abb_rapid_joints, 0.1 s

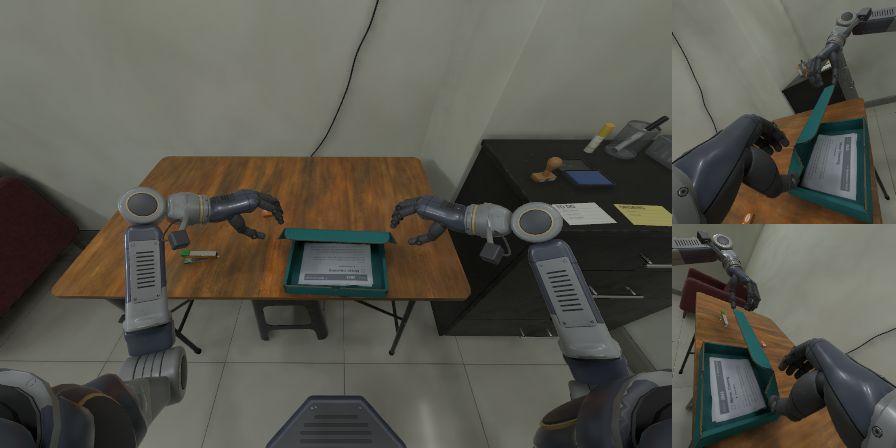R joints 70 46 -66 104 90 -67 -33, 477 -159 203, 17 45 -88, 58 68 46, 40, tips 15 19 124, 21 74 126, 4 74 125, -12 74 121, -27 76 110. L joints 40 34 -26 96 77 -91 -41, 493 157 203, 12 -46 -88, -51 73 -45, 40, tips 15 -19 124, 21 -74 126, 4 -74 125, -12 -75 122, -28 -77 109. Torso joints 528. Base. Head 0 48. Camera 112 0 637, 67 0 -75, 0 -100 0
T_ROB_R: MoveAbsJ [69.6,45.7,-65.6,104.1,90.0,-67.5,-33.1], vmax, fine, tool0;
T_ROB_R: g_MoveTo 40.0;
T_ROB_R: Set_thumb [15.3,19.2,124.4];
T_ROB_R: Set_index [21.1,74.1,125.8];
T_ROB_R: Set_middle [4.3,74.3,125.1];
T_ROB_R: Set_ring [-12.3,74.4,121.2];
T_ROB_R: Set_little [-26.9,76.3,109.6];
T_ROB_L: MoveAbsJ [40.5,34.2,-25.6,96.0,76.7,-91.5,-40.8], vmax, fine, tool0;
T_ROB_L: g_MoveTo 40.4;
T_ROB_L: Set_thumb [15.0,-18.9,124.1];
T_ROB_L: Set_index [21.0,-74.2,125.8];
T_ROB_L: Set_middle [4.0,-74.3,125.3];
T_ROB_L: Set_ring [-12.4,-74.9,121.5];
T_ROB_L: Set_little [-27.8,-77.0,109.3];
Set_torso [527.9];
Set_base [0.0,0.0,0.0];
Set_head [0.0,48.0];

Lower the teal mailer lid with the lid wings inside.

T_ROB_R: MoveAbsJ [68.1,43.2,-66.5,100.6,88.5,-65.2,-36.1], vmax, fine, tool0;
T_ROB_R: g_MoveTo 39.8;
T_ROB_R: Set_thumb [15.4,19.2,124.4];
T_ROB_R: Set_middle [4.3,74.7,125.8];
T_ROB_R: Set_ring [-12.3,74.3,121.1];
T_ROB_R: Set_little [-26.9,76.4,109.6];
T_ROB_L: MoveAbsJ [39.2,32.2,-25.9,92.9,75.2,-88.0,-44.1], vmax, fine, tool0;
T_ROB_L: g_MoveTo 39.9;
T_ROB_L: Set_thumb [15.1,-18.8,124.1];
T_ROB_L: Set_index [21.0,-74.1,125.8];
T_ROB_L: Set_middle [4.0,-74.7,125.3];
T_ROB_L: Set_little [-27.7,-77.2,109.3];
Set_head [-0.1,48.1];
